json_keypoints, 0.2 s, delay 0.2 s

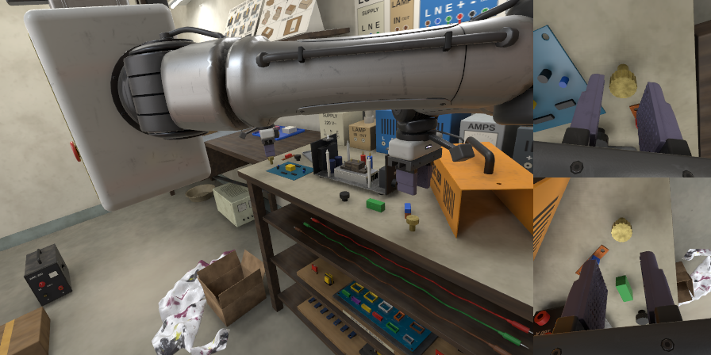R 456 -296 115, 0 0 -100, -100 8 0, 32. L 520 366 55, 0 0 -100, 48 88 0, 32. Base. Camera -65 -604 395, 46 81 -37, 83 -54 -16
{"right": {"points": [455.6, -296.1, 234.5, 481.8, -297.8, 114.6, 429.8, -293.7, 114.5]}, "left": {"points": [520.6, 366.2, 174.7, 532.9, 389.0, 54.7, 508.1, 343.4, 54.7]}, "base": [0.0, 0.0, 0.000]}

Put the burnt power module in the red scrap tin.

{"right": {"points": [455.7, -296.1, 260.9, 481.7, -297.8, 140.9, 429.8, -293.8, 140.9]}, "left": {"points": [495.0, 305.4, 234.6, 507.5, 328.2, 114.7, 482.7, 282.6, 114.6]}, "base": [0.0, 0.1, 0.000]}
